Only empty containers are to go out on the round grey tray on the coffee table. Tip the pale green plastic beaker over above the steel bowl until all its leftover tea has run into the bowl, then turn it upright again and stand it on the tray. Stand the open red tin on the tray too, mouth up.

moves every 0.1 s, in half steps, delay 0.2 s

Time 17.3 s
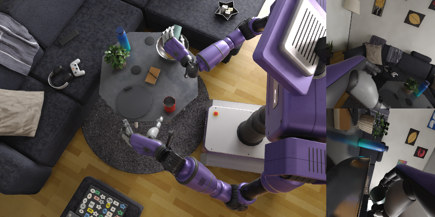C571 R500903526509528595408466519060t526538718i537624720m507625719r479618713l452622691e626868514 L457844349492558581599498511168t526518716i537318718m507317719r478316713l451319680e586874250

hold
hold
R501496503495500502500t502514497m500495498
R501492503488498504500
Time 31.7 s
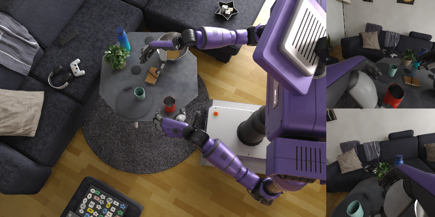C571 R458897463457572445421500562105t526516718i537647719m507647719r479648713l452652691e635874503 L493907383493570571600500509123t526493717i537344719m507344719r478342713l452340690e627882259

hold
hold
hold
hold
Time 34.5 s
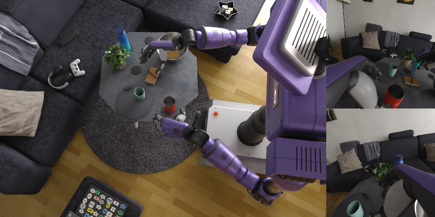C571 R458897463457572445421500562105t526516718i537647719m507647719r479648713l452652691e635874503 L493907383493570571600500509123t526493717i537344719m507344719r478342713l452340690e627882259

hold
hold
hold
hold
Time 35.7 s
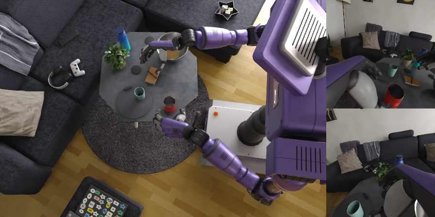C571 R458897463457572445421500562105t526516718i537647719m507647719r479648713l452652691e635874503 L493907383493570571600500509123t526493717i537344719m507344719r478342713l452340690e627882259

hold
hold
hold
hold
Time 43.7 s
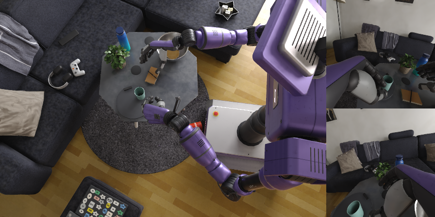C571 R458897463457572445421500562105t526516718i537647719m507647719r479648713l452652691e635874503 L466902403494570571600500509005t526435718i537406720m507403720r478398713l452402691e585876264

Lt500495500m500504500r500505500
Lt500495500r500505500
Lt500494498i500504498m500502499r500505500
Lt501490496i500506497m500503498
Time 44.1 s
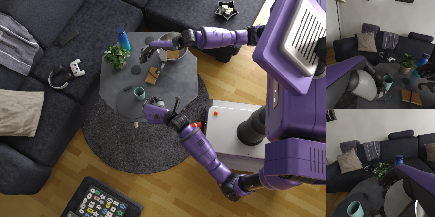C571 R458897463457572445421500562105t526516718i537647719m507647719r479648713l452652691e635874503 L466902403494570571600500509000t527430718i537408720m507408720r478405713l452404691e585876264

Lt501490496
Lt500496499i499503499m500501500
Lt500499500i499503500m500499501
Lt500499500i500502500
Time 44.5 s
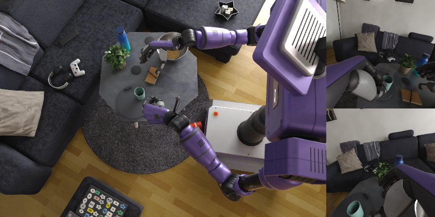C571 R458897463457572445421500562105t526516718i537647719m507647719r479648713l452652691e635874503 L466902403494570571600500509000t527427717i537408719m507411718r478408713l452404691e585876264

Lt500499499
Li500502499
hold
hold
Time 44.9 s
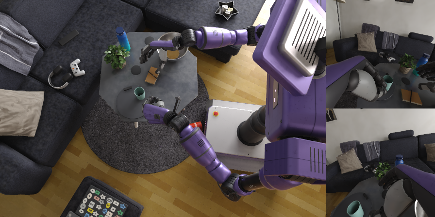C571 R458897463457572445421500562105t526516718i537647719m507647719r479648713l452652691e635874503 L466902403494570571600500509000t526429717i537409720m507410719r478408713l452404691e585876264

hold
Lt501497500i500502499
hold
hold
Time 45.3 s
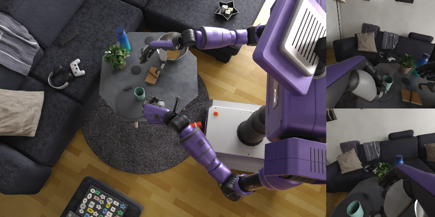C571 R458897463457572445421500562105t526516718i537647719m507647719r479648713l452652691e635874503 L466902403494570571600500509000t526429717i537409719m507410719r478408713l452404691e585876264

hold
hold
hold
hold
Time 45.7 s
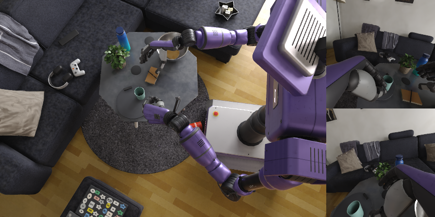C571 R458897463457572445421500562105t526516718i537647719m507647719r479648713l452652691e635874503 L466902403494570571600500509000t526429717i537408719m507410719r478408713l452404691e585876264

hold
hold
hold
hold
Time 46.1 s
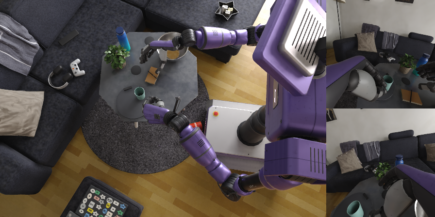C571 R458897463457572445421500562105t526516718i537647719m507647719r479648713l452652691e635874503 L466902403494570571600500509000t526429717i537408719m507410719r478408713l452404691e585876264

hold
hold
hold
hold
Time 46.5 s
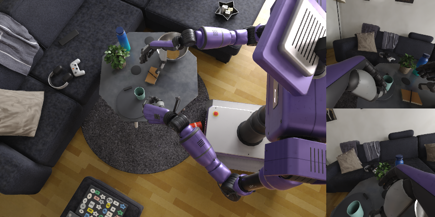C571 R458897463457572445421500562105t526516718i537647719m507647719r479648713l452652691e635874503 L466902403494570571600500509000t526429717i537408719m507410719r478408713l452404691e585876264

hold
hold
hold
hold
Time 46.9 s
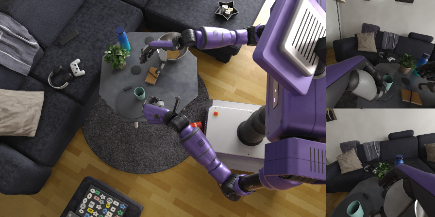C571 R458897463457572445421500562105t526516718i537647719m507647719r479648713l452652691e635874503 L466902403494570571600500509000t526429717i537408719m507410719r478408713l452404691e585876264

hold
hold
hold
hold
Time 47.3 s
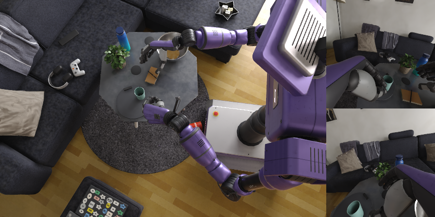C571 R458897463457572445421500562105t526516718i537647719m507647719r479648713l452652691e635874503 L466902403494570571600500509000t526429717i537408719m507410719r478408713l452404691e585876264

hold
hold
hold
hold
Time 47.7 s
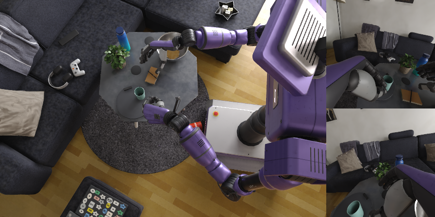C571 R458897463457572445421500562105t526516718i537647719m507647719r479648713l452652691e635874503 L466902403494570571600500509000t526429717i537408719m507410719r478408713l452404691e585876264

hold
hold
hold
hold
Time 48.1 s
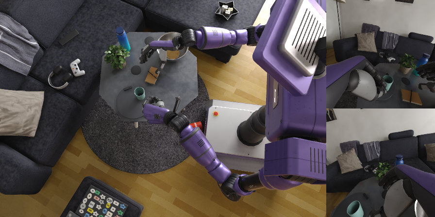C571 R458897463457572445421500562105t526516718i537647719m507647719r479648713l452652691e635874503 L466902403494570571600500509000t526429717i537408719m507410719r478408713l452404691e585876264

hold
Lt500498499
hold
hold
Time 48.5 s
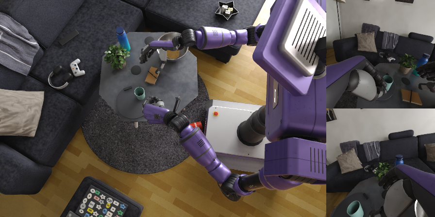C571 R458897463457572445421500562105t526516718i537647719m507647719r479648713l452652691e635874503 L466902403494570571600500509000t526429717i537408719m507410719r478408713l452404691e585876264

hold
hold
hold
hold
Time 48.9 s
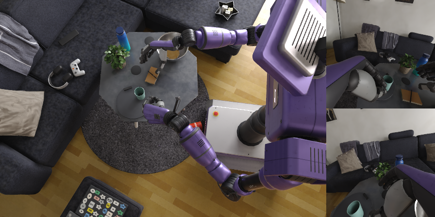C571 R458897463457572445421500562105t526516718i537647719m507647719r479648713l452652691e635874503 L466902403494570571600500509000t526429717i537408719m507410719r478408713l452404691e585876264

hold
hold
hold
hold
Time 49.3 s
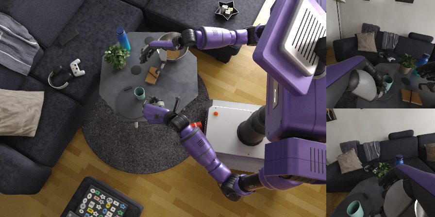C571 R458897463457572445421500562105t526516718i537647719m507647719r479648713l452652691e635874503 L466902403494570571600500509000t526429717i537408719m507410719r478408713l452404691e585876264

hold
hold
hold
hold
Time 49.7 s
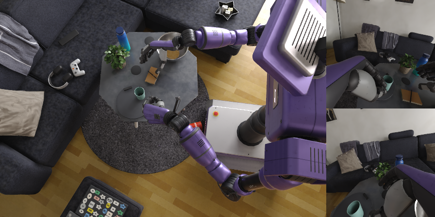C571 R458897463457572445421500562105t526516718i537647719m507647719r479648713l452652691e635874503 L466902403494570571600500509000t526429717i537408719m507410719r478408713l452404691e585876264

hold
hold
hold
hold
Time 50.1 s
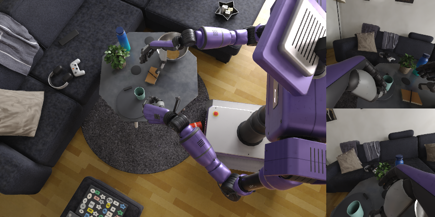C571 R458897463457572445421500562105t526516718i537647719m507647719r479648713l452652691e635874503 L466902403494570571600500509000t526429717i537408719m507410719r478408713l452404691e585876264

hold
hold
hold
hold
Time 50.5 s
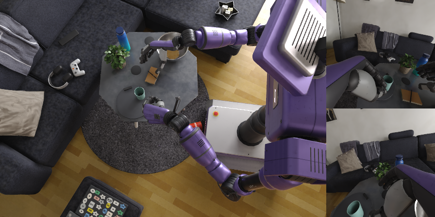C571 R458897463457572445421500562105t526516718i537647719m507647719r479648713l452652691e635874503 L466902403494570571600500509000t526429717i537408719m507410719r478408713l452404691e585876264

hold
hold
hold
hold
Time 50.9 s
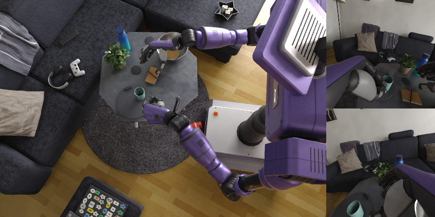C571 R458897463457572445421500562105t526516718i537647719m507647719r479648713l452652691e635874503 L466902403494570571600500509000t526429717i537408719m507410719r478408713l452404691e585876264

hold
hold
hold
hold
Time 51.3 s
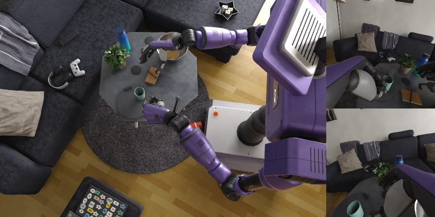C571 R458897463457572445421500562105t526516718i537647719m507647719r479648713l452652691e635874503 L466902403494570571600500509000t526429717i537408719m507410719r478408713l452404691e585876264

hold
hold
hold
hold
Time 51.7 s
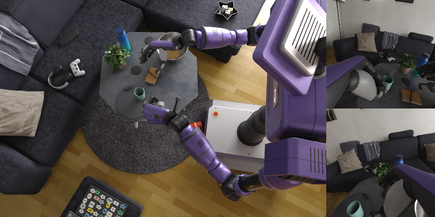C571 R458897463457572445421500562105t526516718i537647719m507647719r479648713l452652691e635874503 L466902403494570571600500509000t526429717i537408719m507410719r478408713l452404691e585876264

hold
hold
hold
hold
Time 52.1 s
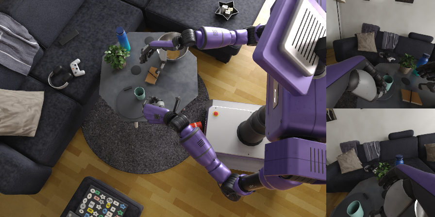C571 R458897463457572445421500562105t526516718i537647719m507647719r479648713l452652691e635874503 L466902403494570571600500509000t526429717i537408719m507410719r478408713l452404691e585876264

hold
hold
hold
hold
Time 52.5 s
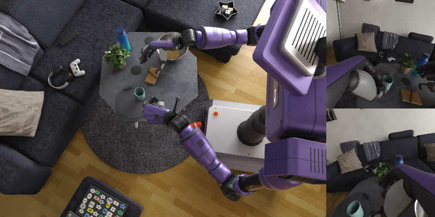C571 R458897463457572445421500562105t526516718i537647719m507647719r479648713l452652691e635874503 L466902403494570571600500509000t526429717i537408719m507410719r478408713l452404691e585876264

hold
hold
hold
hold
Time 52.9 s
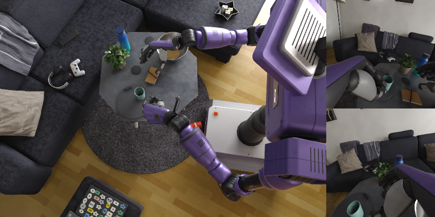C571 R458897463457572445421500562105t526516718i537647719m507647719r479648713l452652691e635874503 L466902403494570571600500509000t526429717i537408719m507410719r478408713l452404691e585876264

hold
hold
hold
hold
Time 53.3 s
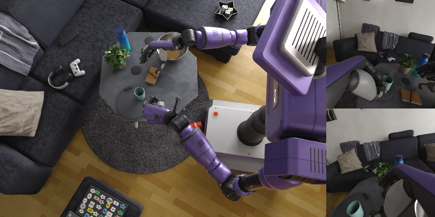C571 R458897463457572445421500562105t526516718i537647719m507647719r479648713l452652691e635874503 L466902403494570571600500509000t526429717i537408719m507410719r478408713l452404691e585876264

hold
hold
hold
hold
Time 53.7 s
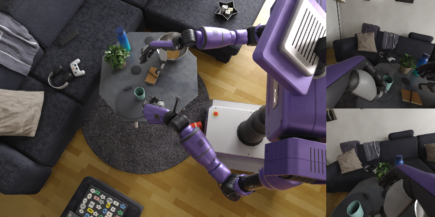C571 R458897463457572445421500562105t526516718i537647719m507647719r479648713l452652691e635874503 L466902403494570571600500509000t526429717i537408719m507410719r478408713l452404691e585876264

hold
hold
hold
hold
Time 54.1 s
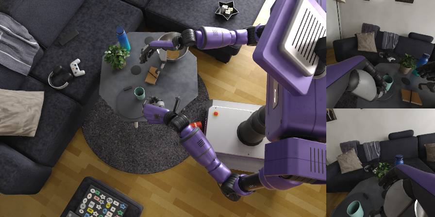C571 R458897463457572445421500562105t526516718i537647719m507647719r479648713l452652691e635874503 L466902403494570571600500509000t526429717i537408719m507410719r478408713l452404691e585876264

hold
hold
hold
hold
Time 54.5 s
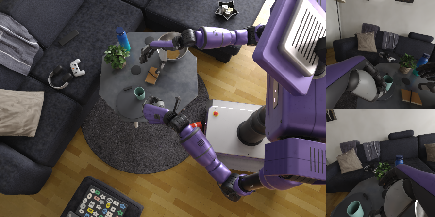C571 R458897463457572445421500562105t526516718i537647719m507647719r479648713l452652691e635874503 L466902403494570571600500509000t526429717i537408719m507410719r478408713l452404691e585876264

hold
hold
hold
hold
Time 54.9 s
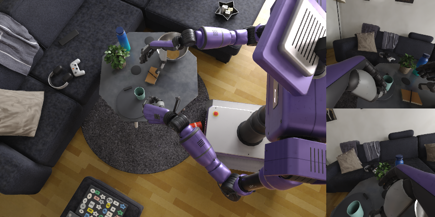C571 R458897463457572445421500562105t526516718i537647719m507647719r479648713l452652691e635874503 L466902403494570571600500509000t526429717i537408719m507410719r478408713l452404691e585876264

hold
hold
hold
hold
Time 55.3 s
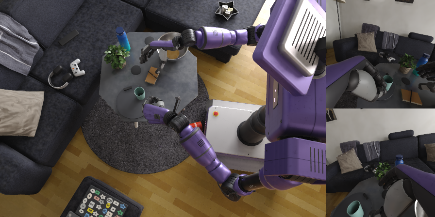C571 R458897463457572445421500562105t526516718i537647719m507647719r479648713l452652691e635874503 L466902403494570571600500509000t526429717i537408719m507410719r478408713l452404691e585876264

hold
hold
hold
hold
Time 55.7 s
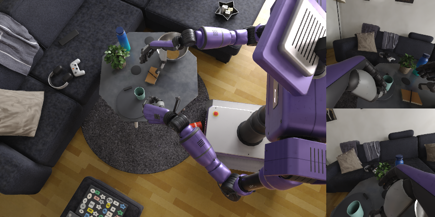C571 R458897463457572445421500562105t526516718i537647719m507647719r479648713l452652691e635874503 L466902403494570571600500509000t526429717i537408719m507410719r478408713l452404691e585876264

hold
hold
hold
L509500493500502500500
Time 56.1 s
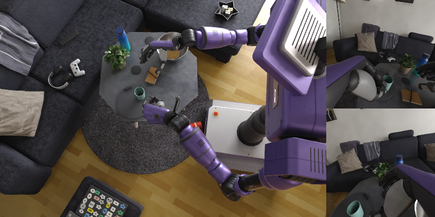C571 R458897463457572445421500562105t526516718i537647719m507647719r479648713l452652691e635874503 L466902403494570571600500509000t526429717i537408719m507410719r478408713l452404691e585876264

L518502485499506502500t500509502i500491502m499488502r499488502l498490503
L530504470497514503500t501528503i501471504m499461504r499467504l495468505
L540506459495520502500t501550502i501446501m500443501r500449502l498452502
L549508448495526502500t500552499i499447498m501458499r501451498l501454497
